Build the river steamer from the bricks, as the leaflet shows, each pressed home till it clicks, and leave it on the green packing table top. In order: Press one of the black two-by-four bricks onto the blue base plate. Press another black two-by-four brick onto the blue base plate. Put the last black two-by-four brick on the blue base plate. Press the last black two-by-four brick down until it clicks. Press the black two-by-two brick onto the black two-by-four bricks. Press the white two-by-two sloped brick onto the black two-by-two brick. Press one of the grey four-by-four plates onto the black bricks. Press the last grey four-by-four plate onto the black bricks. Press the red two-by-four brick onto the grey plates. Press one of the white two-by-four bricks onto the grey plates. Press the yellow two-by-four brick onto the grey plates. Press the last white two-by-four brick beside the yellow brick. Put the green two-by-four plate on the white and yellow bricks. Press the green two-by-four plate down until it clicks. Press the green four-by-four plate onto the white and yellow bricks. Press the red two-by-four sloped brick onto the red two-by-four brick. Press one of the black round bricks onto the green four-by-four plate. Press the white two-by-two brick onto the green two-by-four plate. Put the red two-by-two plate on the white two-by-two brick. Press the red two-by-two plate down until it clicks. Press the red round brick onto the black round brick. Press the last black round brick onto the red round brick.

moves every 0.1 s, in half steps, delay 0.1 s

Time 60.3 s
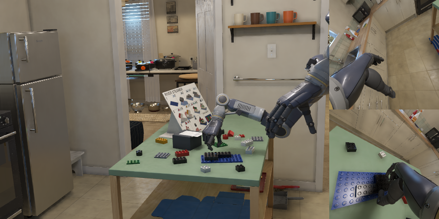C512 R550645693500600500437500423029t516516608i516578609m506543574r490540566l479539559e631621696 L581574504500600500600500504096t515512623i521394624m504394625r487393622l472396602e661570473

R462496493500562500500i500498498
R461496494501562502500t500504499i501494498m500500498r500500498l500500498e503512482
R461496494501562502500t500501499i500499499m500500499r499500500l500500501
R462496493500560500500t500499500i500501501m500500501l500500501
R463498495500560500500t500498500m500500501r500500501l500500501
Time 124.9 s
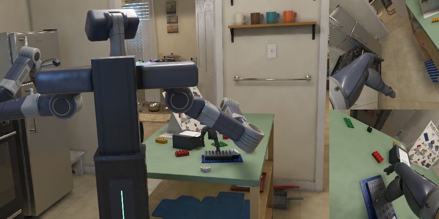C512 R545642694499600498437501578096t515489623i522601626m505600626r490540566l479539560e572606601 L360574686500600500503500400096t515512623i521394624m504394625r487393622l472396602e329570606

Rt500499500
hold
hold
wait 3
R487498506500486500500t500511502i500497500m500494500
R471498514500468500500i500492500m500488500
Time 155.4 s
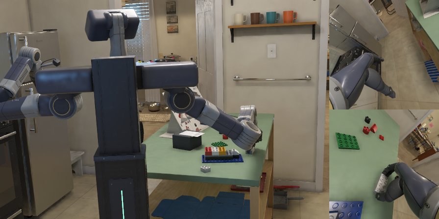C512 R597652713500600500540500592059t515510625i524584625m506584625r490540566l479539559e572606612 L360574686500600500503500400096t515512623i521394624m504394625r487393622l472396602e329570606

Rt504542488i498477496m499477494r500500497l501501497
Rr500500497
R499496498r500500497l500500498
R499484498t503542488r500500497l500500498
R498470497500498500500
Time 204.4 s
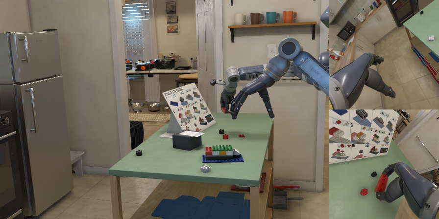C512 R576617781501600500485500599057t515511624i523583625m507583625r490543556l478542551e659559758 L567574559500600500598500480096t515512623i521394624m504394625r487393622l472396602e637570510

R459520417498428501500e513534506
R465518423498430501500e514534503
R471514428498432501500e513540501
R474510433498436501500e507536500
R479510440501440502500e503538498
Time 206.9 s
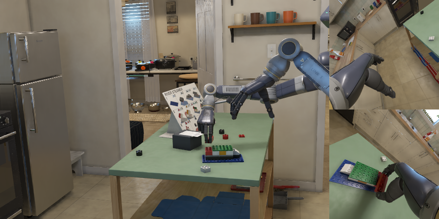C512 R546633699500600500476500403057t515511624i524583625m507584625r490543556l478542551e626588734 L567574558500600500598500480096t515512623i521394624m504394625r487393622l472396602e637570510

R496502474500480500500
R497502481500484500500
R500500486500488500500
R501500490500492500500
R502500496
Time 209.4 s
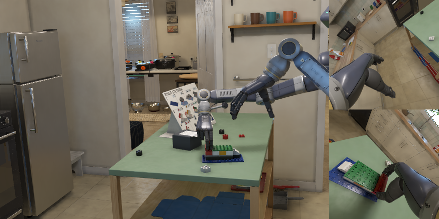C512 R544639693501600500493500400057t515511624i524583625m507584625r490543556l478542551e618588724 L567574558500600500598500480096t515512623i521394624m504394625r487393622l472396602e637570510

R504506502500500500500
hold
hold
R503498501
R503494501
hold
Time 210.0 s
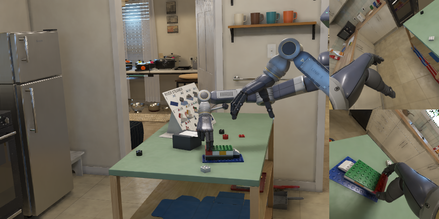C512 R544640693500600500494500400057t516511624i524583625m507583625r490543556l478542551e618588724 L567574558500600500598500480096t515512623i521394624m504394625r487393622l472396602e637570510

hold
R503502501
R503506501
R503510501
R503514501
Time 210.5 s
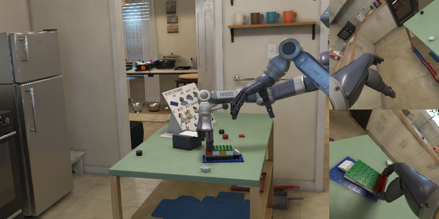C512 R544640693500600500494500400057t517511624i524583625m507583625r490543556l478542551e618588724 L567574558500600500598500480096t515512623i521394624m504394625r487393622l472396602e637570510

R503520501
R503526501
R503532501
R503534501t502543488i498479497m499479495
hold
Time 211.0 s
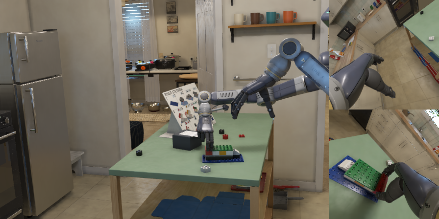C512 R544641693499600500494500400057t517510624i524583625m507582625r490543556l478542551e618589723 L567574558500600500598500480096t515512623i521394624m504394625r487393622l472396602e637570510

hold
hold
R502516503t501523497i499490499m499489498
R502500503t500501500i500500501m500499500
R501498502t500498500i500501500m500501500
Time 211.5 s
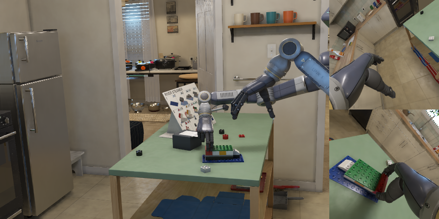C512 R544641693500600500494500400058t516510624i524583625m507583625r490543556l478542551e618589723 L567574558500600500598500480096t515512623i521394624m504394625r487393622l472396602e637570510

Rt500497500i500502500m500502500
Rt500497500i500503500m500503500
R506494501t500492499i500507500m500507500r500499502l500499501
R506472501500498500500t499495500r500496503l501497503e496482505
R504450507500502500500t499499500i500501499m500502500r500499505l500499504
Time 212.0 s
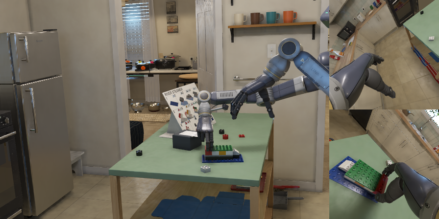C512 R544640693500600500494500400070t516503624i524589626m507588625r490542557l478542551e618589724 L567574558500600500598500480096t515512623i521394624m504394625r487393622l472396602e637570510

R511446536500518500500i500499500r500499504l500499503
R521456567498534501500t499506501i500497500m499496501r500500507l500499506
R528468589498542501500t500513500i500490500m499488500
R530476599499546498500t500506500i500497500m500498500e565504561
R529484602499548498500t501517499i499491500m500493499r500500499l501500500e566502555
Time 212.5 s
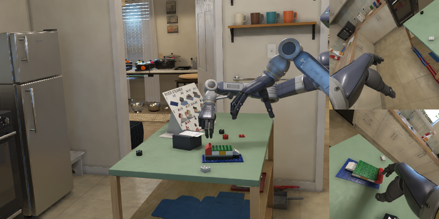C512 R548628708500600500468500405058t515510625i524584625m506583625r490540565l478539559e627588736 L567574558500600500598500480096t515512623i521394624m504394625r487393622l472396602e637570510

R528488601500546500500t500502500i500495500m500495500r500500501l501500501e565504546
R530492599500546500500t500503500i500495500m500495500
R531496601500546500500t499500500m500499500l500500501
R529500602500546500500t501516497i499493499m500495499r500500498l500501498
R529500602500548500500t500499500i500499500m500500501r499500500l500501500e552504522
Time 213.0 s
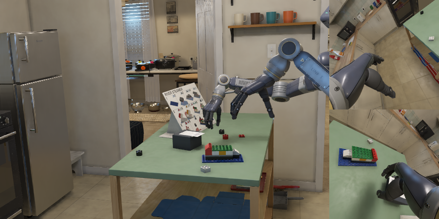C512 R556626737500600500429500429046t515517624i524578625m506579625r490540566l479539560e646589749 L567574558500600500598500480096t515512623i521394624m504394625r487393622l472396602e637570510

R529502602500548500500t500497500m500499500e549498521
R529506602500546500500m500501501r500500501l500500501e543498515
R528510601502546499500e537502510
R528512601503546501500e531502508
R530516599501546502500e528504506
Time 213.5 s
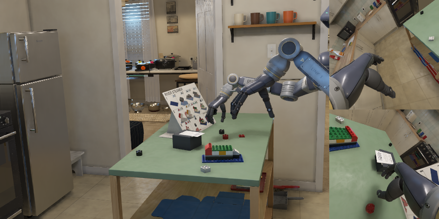C512 R564628766500600500405500468045t515517624i524577625m506577625r490540566l479540559e659590754 L567574559500600500598500480096t515512623i521394624m504394625r487393622l472396602e637570510

R530520599500546500500e522500505
R529526598500548500500e514502503
R527532594502548499500e508500502
R526542590502546499500
R525548584503544501500
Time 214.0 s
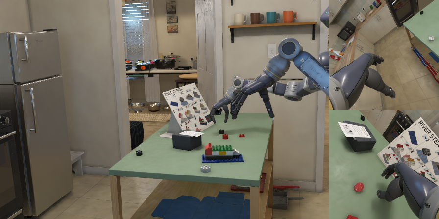C512 R571636793501600499401501513045t515517624i524577625m506577625r490540566l479539559e664590755 L567574559500600500598500480096t515512623i521394624m504394625r487393622l472396602e637570510

R518548562501536502500
R511540536501526502500
R505522516503514501500
R502506503502504499500
hold
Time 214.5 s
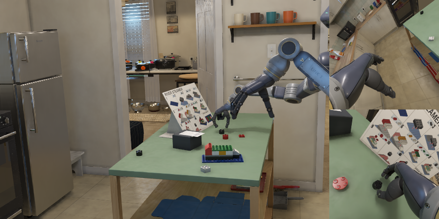C512 R575646806500600500407500538045t515517624i524577625m506577625r490540566l479539559e663593754 L567574559500600500598500480096t515512623i521394624m504394625r487393622l472396602e637570510

R501498497
hold
hold
R501498497
hold
R501500497
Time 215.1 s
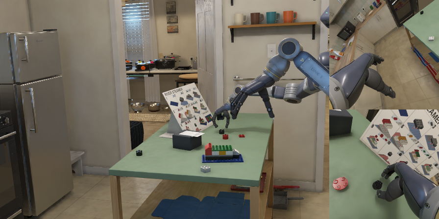C512 R574646806500600500407500538045t515517624i524577625m506577625r490540566l479539559e663593754 L567574559500600500598500480096t515512623i521394624m504394625r487393622l472396602e637570510

hold
hold
hold
R502512499500502500500t500503500i500499500m500498500
R502528499t501511499i500495500m500494499r500500498l500500498
R502530499t500505500m500495500r499500500l500499500
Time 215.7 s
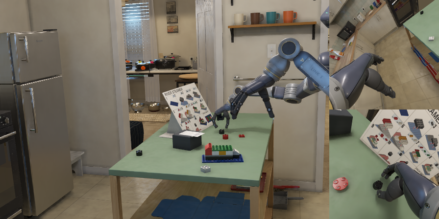C512 R574647805500600500408500538044t515517624i524577625m506577625r490540566l479539559e663594753 L567574559500600500598500480096t515512623i521394624m504394625r487393622l472396602e637570510

R502522499t500503500i500495500m500495500r500500501
R502512499t499501501i500495500m500496500
Ri500495500m500495500
Rt500503500i500495500m500495500
Rt500504500i500495500m500495500
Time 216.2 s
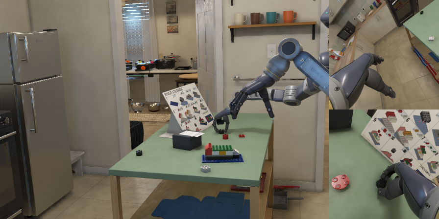C512 R574653805500600500408500539030t515524624i524569625m506569625r490540566l478539559e662596752 L567574559500600500598500480096t515512623i521394624m504394625r487393622l472396602e637570510

Rt500501500i500495500m500495500
Rt501508499i499497499m500497499r500500499
R502492499t502520494i499492497m500493496r500500497l501501498
R502478499t503532488i498488495m499488494
R500466481500492500500t503531488i498486495m499487494r500500497l501501497e514486508
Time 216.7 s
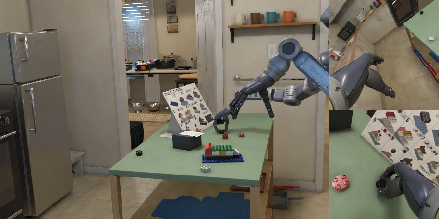C512 R574652805500600500408500539025t515525625i524566625m506565625r490540565l479539559e662596752 L567574559500600500598500480096t515512623i521394624m504394625r487393622l472396602e637570510

R495458451500474500500i498484495m499485494r500500497l501500497
R490458428500462500500t502528490i498483495m500485494
R488464413498456501500r500500497l500500498
R485474405498454501500r500500497l500500498
R486478403500454500500e500502500
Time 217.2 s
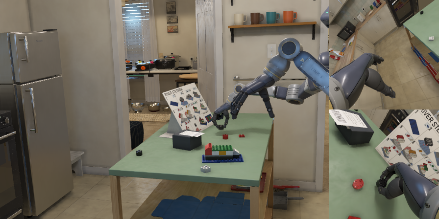C512 R572642791500600500401500514023t515527624i524566625m506565625r491540561l479539555e666595754 L567574559500600500598500480096t515512623i521394624m504394625r487393622l472396602e637570510

R486482403500454500500t503529489r500501497l500501498e494500499
R487484404500454500500e486502497
R486486403498454501500e479502497
R486488403497454499500r499501498l500501499
R483490402499454498500
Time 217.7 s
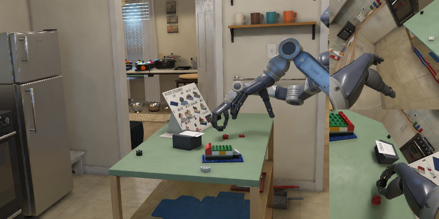C512 R568637764500600501405500470023t515527624i524566625m506565625r491541558l479540552e665596753 L567574559500600500598500480096t515512623i521394624m504394625r487393622l472396602e637570510

R484492404500454500500
R486492403498454501500e463496490
R486492403498454501500r500502499l500501499e458492489
R487494404500454500500e453494485
R486494403500456500500e448496481
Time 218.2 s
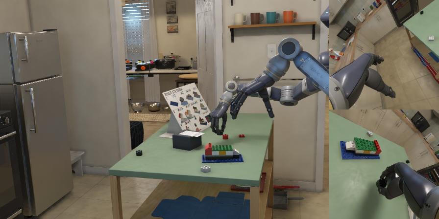C512 R563635737500600500428500431023t515527624i524566625m506565625r490542556l478541551e655595750 L567574559500600500598500480096t515512623i521394624m504394625r487393622l472396602e637570510

R486494403500456500500e444494479
R486496403500454500500e441490474
R487498404499454498500e436488467
R487496404497454499500e435488461
R487498409498458501500e438488459
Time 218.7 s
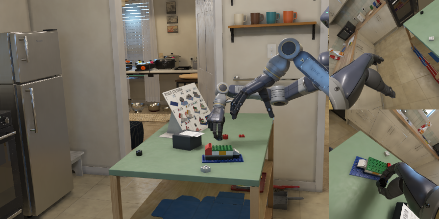C512 R558634710500600500465500406023t515527624i524566625m506565625r490543555l478542551e640593743 L567574558500600500598500480096t515512623i521394624m504394625r487393622l472396602e637570510

R487498420500464500500
R492502443500474500500
R498508475
R502510496
hold
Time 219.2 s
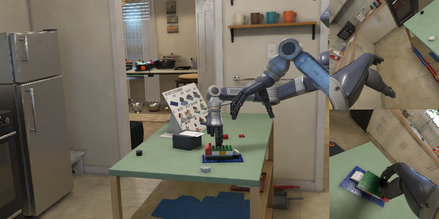C512 R555635691500600500493500400023t515527624i524566625m506565625r490543555l478542551e628591734 L567574558500600500598500480096t515512623i521394624m504394625r487393622l472396602e637570510

R502500503
R501500502500498500500
hold
R503498501
R502500503
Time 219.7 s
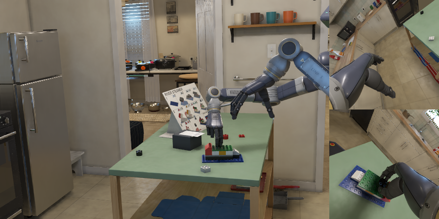C512 R555636691500600500493500400023t515527624i524566625m506565625r490543555l478542551e628592734 L567574558500600500598500480096t515512623i521394624m504394625r487393622l472396602e637570510

R500504504501498502500
R500506504
R501508502
R501506502
hold
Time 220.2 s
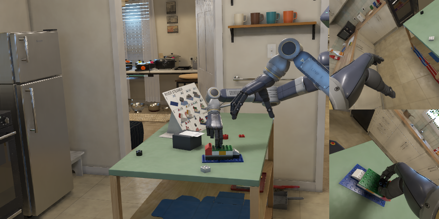C512 R555637692500600500494500400023t515527624i524566625m506565625r490543555l478542551e628592734 L567574558500600500598500480096t515512623i521394624m504394625r487393622l472396602e637570510

hold
R503506501
R502512499
R501516502
R501520502
hold
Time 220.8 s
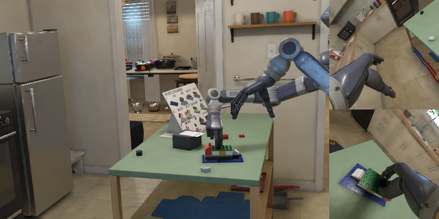C512 R555638692499600500494500400023t515527624i524566625m506565625r490543555l478542551e627593733 L567574558500600500598500480096t515512623i521394624m504394625r487393622l472396602e637570510

R503516501
hold
hold
R501506502t502523493i497488497m500490497
R501500502t501508498i499496499m500496499
R501498502t500499500i500501500m500501500
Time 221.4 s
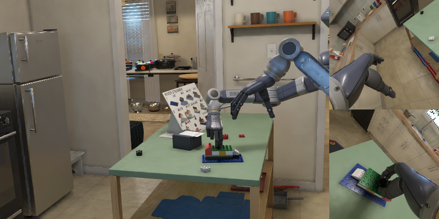C512 R555638692500600500494500400024t515527624i524566625m506565625r490543555l478542551e627593733 L567574558500600500598500480096t515512623i521394624m504394625r487393622l472396602e637570510

R503496501i501500500m500500499
R503478501t500499500i500501500m500501500
R501460494498504501500t500498500i500502500m500502500
R486466466498522501500t500493500i500508500m500508500r500499502l500499501e491486501
R470484438499542498500t500491500i500509500m500510500r500498504l500499503
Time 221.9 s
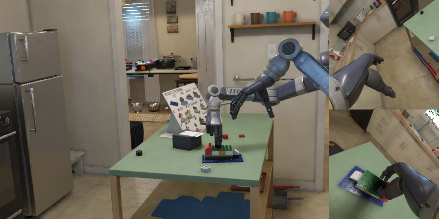C512 R554633691499600500490500400029t515524624i524568625m506567625r490543555l478542551e627591734 L567574558500600500598500480096t515512623i521394624m504394625r487393622l472396602e637570510

R461496420499552498500t500493500r500496505l500498503
R459502413500556500500t500497500i499503500r500498506l501498506
R459508413501558502500l501499504e478500473
R460518414499558503500r500500503e473496469
R461534420499558503500r500500502l500500502
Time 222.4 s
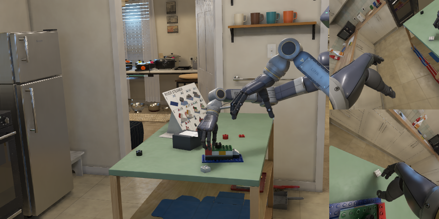C512 R543634668501600500443501418045t515516624i524577625m506577625r490540563l478540557e623591729 L567574558500600500598500480096t515512623i521394624m504394625r487393622l472396602e637570510

R465546430498556501500r500500502
R478548450498546501500r500500502
R488544474501534502500r500500502l500500501
R497526492501518502500
Rl501500501
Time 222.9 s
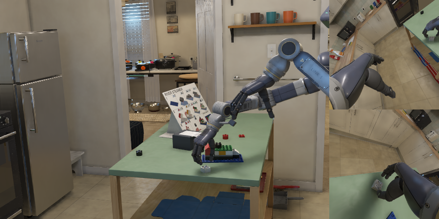C512 R536645654501600500414500449045t515516624i524577625m506577625r490540566l478540559e617593719 L567574558500600500598500480096t515512623i521394624m504394625r487393622l472396602e637570510

hold
R503500501
hold
hold
R504500502
R505500504
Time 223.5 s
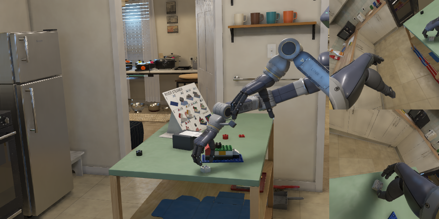C512 R536646654500600500414500449045t515516624i524577625m506577625r490540566l479540559e617594719 L567574558500600500598500480096t515512623i521394624m504394625r487393622l472396602e637570510

hold
hold
hold
R499514503t500503500i500498500m500499500
R499528503t501511498i500494499m500495499r500501498l500500499
R501530502t500505500i500495500m500496500r500501500l500499500
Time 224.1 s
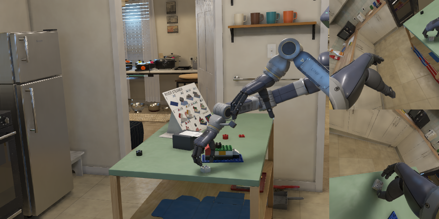C512 R536647654500600500414500449045t515517624i524576625m506577625r490540566l479540559e618595719 L567574558500600500598500480096t515512623i521394624m504394625r487393622l472396602e637570510

R501522502t500504500i500495500m500496500e500504496
R503512501t499501501i500496500m500497501r500500501
Ri500495500m500496500
Rt500503500i500495500m500496500
Rt500504500i500499500m500495500
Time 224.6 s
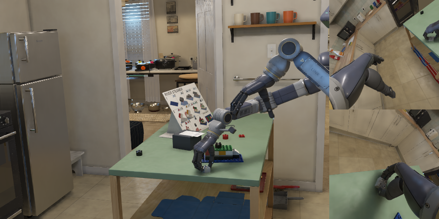C512 R535652654500600500414500449031t515524624i524569625m506570625r490541566l479539559e618596718 L567574558500600500598500480096t515512623i521394624m504394625r487393622l472396602e637570510

Rt500499500i500501500
Rt501505499i500497499m500499499
Rt501517496i499491498m500494497r500500498l500501498
Rt503529491i498485496m500489495r500500497l501500497
Rt503531489i498484495m500486495
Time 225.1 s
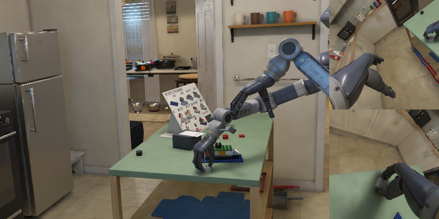C512 R535652654500600500414500449028t515525624i524567625m506568625r490541566l479539559e618596718 L567574558500600500598500480096t515512623i521394624m504394625r487393622l472396602e637570510

Ri498484495r500500497l501501497
Ri498483495m499486495r500500497l501500497
R502496503
R502486503r500500497l500500498
R505470504500498500500
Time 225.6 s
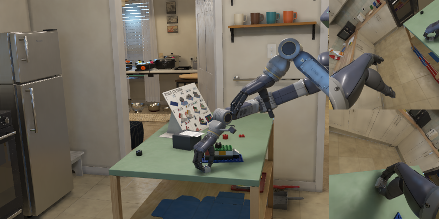C512 R535652654500600500414500449026t515526624i524567625m506567625r490540561l480539554e618596718 L567574558500600500598500480096t515512623i521394624m504394625r487393622l472396602e637570510

R516452514500484500500
R527440531500468500500r500501497l500501498
R539440546500460500500
R549444554500456500500
R555452560500456500500e532490546
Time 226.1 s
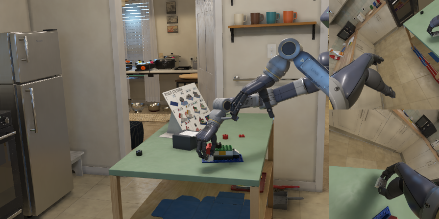C512 R541640660500600501426500433025t515526624i524567625m506567625r491541557l479540552e621593726 L567574558500600500598500480096t515512623i521394624m504394625r487393622l472396602e637570510

R557460563499456498500r499501499l500501499e532490543
R558468565499454498500e534494538
R559476567500454500500e532498532
R560488568500454500500e532502527
R560500568499456498500e532504525
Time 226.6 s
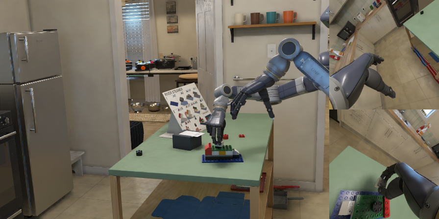C512 R556630678499600500461500408025t515526624i524567625m506567625r490542556l478541551e631591738 L567574558500600500598500480096t515512623i521394624m504394625r487393622l472396602e637570510

R551518558499460498500
R540532544501466497500
R522530524501480497500
R507520507
R503510501
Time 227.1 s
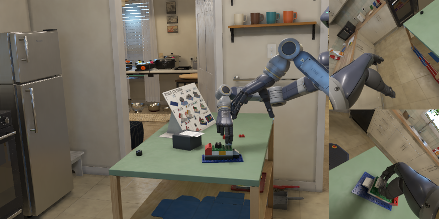C512 R567634691500600500492500400025t515526624i524567625m506567625r490542556l478541551e637594741 L567574558500600500598500480096t515512623i521394624m504394625r487393622l472396602e637570510

hold
hold
R501502502500504500500
R500504500500506500500
R500506500
